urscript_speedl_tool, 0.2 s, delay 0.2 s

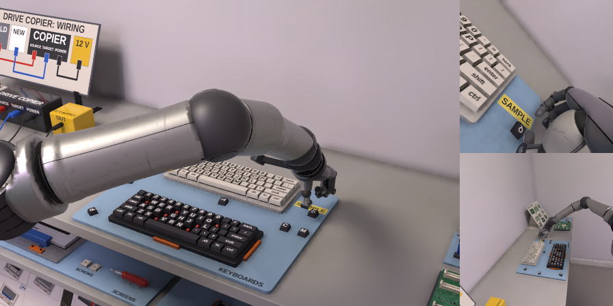R 154 633 933, 0 100 0, 62 0 78, 14, tips 14 21 90, 14 58 91, 5 37 63, -8 34 56. Base. Camera 671, -1 48 88, 100 2 0

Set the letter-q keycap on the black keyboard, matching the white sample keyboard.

speedl(in_tool([-0.002, -0.005, 0.055, 0.00, 0.01, 0.04]), a=5)
rq_move(212)
set_thumb([0.000, 0.000, 0.000])
set_index([0.000, 0.000, 0.000])
set_middle([0.000, 0.000, 0.000])
set_ring([0.000, 0.000, 0.000])
set_base([0.000, 0.000, 0.00])
